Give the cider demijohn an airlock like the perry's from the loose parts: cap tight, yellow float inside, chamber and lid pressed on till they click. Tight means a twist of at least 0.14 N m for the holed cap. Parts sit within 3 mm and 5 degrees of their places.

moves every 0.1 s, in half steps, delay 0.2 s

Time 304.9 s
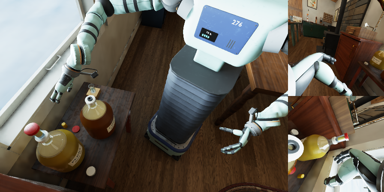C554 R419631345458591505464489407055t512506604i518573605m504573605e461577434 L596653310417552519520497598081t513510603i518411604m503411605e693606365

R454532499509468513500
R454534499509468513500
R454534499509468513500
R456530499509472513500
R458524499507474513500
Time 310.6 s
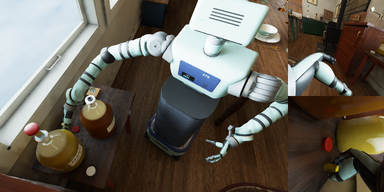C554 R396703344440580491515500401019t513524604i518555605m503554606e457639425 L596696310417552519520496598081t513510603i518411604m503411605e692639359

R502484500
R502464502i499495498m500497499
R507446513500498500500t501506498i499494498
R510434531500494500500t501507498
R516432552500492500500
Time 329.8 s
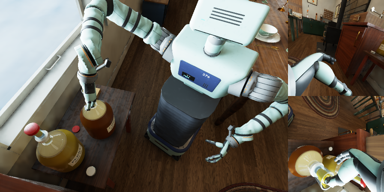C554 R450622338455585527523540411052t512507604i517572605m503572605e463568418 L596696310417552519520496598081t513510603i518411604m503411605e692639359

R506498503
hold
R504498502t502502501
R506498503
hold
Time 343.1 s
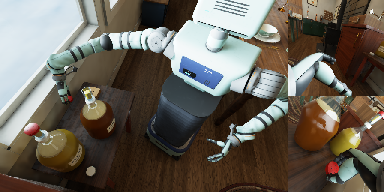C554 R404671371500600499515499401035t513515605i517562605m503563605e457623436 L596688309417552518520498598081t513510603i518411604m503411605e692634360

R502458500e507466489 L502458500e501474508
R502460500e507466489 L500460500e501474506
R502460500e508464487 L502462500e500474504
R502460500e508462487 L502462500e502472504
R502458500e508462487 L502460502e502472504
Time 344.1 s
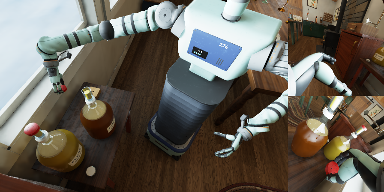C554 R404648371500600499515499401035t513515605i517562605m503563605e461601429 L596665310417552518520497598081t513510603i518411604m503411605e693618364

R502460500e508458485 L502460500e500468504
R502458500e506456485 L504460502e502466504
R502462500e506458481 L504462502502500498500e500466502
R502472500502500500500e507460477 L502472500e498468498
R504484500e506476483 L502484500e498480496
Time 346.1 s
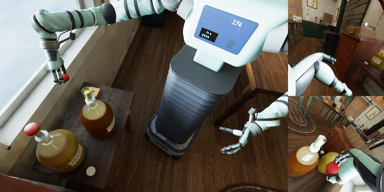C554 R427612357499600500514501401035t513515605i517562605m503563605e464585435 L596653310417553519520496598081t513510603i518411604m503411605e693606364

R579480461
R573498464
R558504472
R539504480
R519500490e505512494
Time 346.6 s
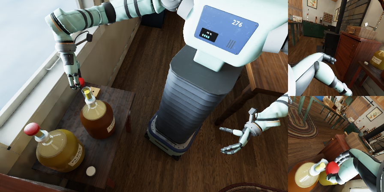C554 R446609346500600501514501401035t513515605i517562605m503563605e464585434 L596653310417552519520496598081t513510603i518411604m503411605e693606364

hold
hold
R502496502
hold
Ri500481495m501490497
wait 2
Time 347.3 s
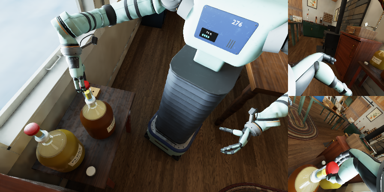C554 R449609345500600501515501401035t513515605i517562605m503563605e464587433 L596653310417553519520496598081t513510603i518411604m503411605e693606364

R502500502
R502504502500500502500
R504506500
R504508500500500502500
R504508502
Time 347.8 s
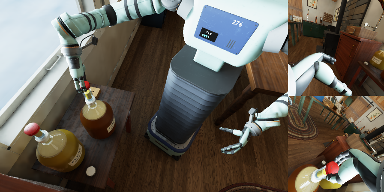C554 R449610345500600501515501401035t513515605i518562605m504563605e465588433 L596653310417553519520496598081t513510603i518411604m503411605e693606364

R502508502500500502500
R502506502
R502506500500500502500
R502506500t503529490
R502506502
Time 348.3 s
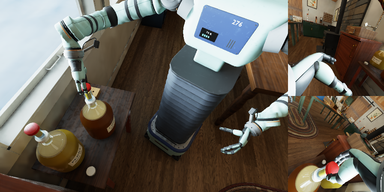C554 R449613345498600501515501401035t513515605i518562605m504563605e466589434 L596653310417552519520496598081t513510603i518411604m503411605e693606364

R502506502
R502506500t504531490i499480495
R502504500
hold
R502498502
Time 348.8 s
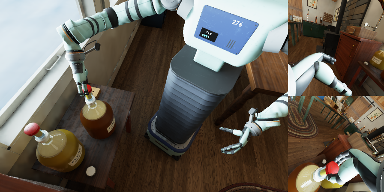C554 R449616345498600500515501401035t513515604i518562605m504563605e466591434 L596653310417553519520496598081t513510603i518411604m503411605e693606364

hold
hold
R502500500
R502506500t503529491i499481495
R502508502
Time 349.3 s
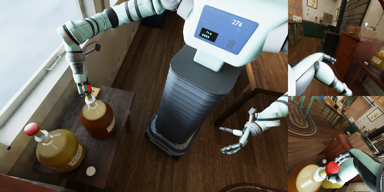C554 R449616345498600500515501401035t513515604i518562605m504563605e466591434 L596653310417552519520496598081t513510603i518411604m503411605e693606364

R502506502
R502510502
R502514502
hold
R502508502
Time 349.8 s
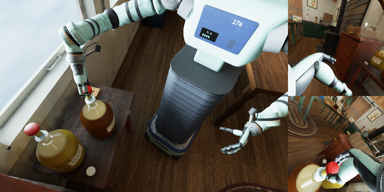C554 R449618345497600500515500401035t513515604i518562605m504563605e467592434 L596653310417552519520496598081t513510603i518411604m503411605e693606364

R502502502t504530490
R502496502
R502492502
R502490502
hold
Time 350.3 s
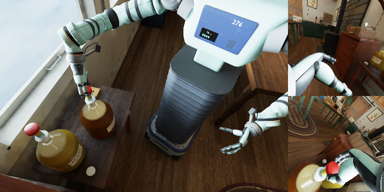C554 R449617345498600500515501401035t513515604i518562605m504563605e466591434 L596653310417553519520496598081t513510603i518411604m503411605e693606364

hold
R504496502
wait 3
Rt503525493i499483495m500491497
Rt501511498i499493499m500496499
Rt500499500i500501500m500501500
Rt500499500i500501500
Rt500498500i500501500m500502500
Rt501498500i500502500m500502500
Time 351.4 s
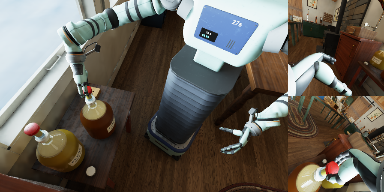C554 R449617345498600500515501401039t513514604i518565606m503565605e466591434 L596653310417553519520496598081t513510603i518411604m503411605e694606364

Rt501496500i500504500m500504500
Rt500491500i500510500m500509500
Rt499487500i500513500m500514500
Rt499488500i500512500m500512500
hold
hold
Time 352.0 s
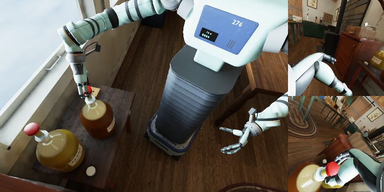C554 R449617345498600500515501401060t513503605i518576606m503576606e466591434 L596653310417552519520496598081t513510603i518411604m503411605e693606364

R502494500
R502476500
R502454502
R499432510498500502500
R497420522496500504500
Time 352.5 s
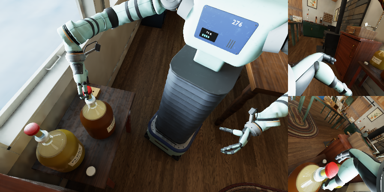C554 R449614345498600500515501401071t513498604i518581606m503581606e465588434 L596653310417552519520496598081t513510603i518411604m503411605e693606364

R493426547489500507500
R487442575485500510500e513484578
R486456589482500514500e526498592
R485462595480500514500e536508591
R487468595480500514500e546522586
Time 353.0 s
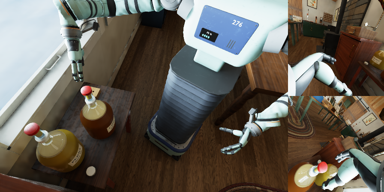C554 R446596357490599491515492401071t513498604i518581606m503581606e467581451 L596653309417552519520496598081t513510603i518411604m503411605e694606364

R487472595478500516500e556536577
R489476597478498518500e563550566
R491480600478498518500e567554552
R491482594480500518500e564552540 L500498500
R490484585482500520500
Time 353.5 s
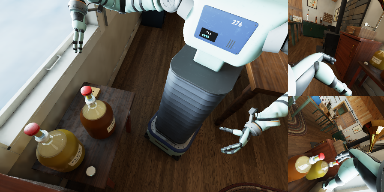C554 R442588383476592469518473405071t513498604i518581606m503581606e482593470 L596653310417552519520496598081t513510603i518411604m503411605e694606364

R492488570484500516500
R495492548489500511500
R497496526
hold
hold
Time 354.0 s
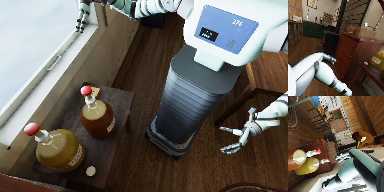C554 R440584402464582455523461411071t513498604i518581606m503581606e493601475 L596653310417552519520497598081t513510603i518411604m503411605e693606364

hold
R500498500
hold
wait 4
R500498496
hold
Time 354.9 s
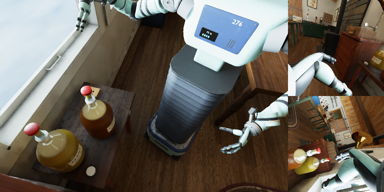C554 R439584402464582456523462411071t513498604i518581606m503581606e493601475 L596653310417552519520497598081t513510603i518411604m503411605e693606364

hold
hold
hold
hold
hold
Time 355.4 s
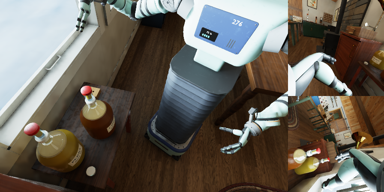C554 R439585402464582456523462411071t513498604i518581606m503581606e493601475 L596653310417552519520497598081t513510603i518411604m503411605e693606364

hold
hold
hold
hold
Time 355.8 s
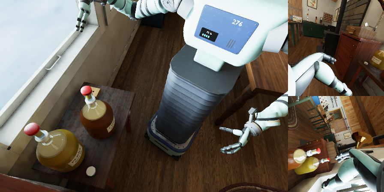C554 R439585402464582456523462411071t513498604i518581606m503581606e493601475 L596653310417552519520497598081t513510603i518411604m503411605e693606364

hold
hold
hold
hold
hold
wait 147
done
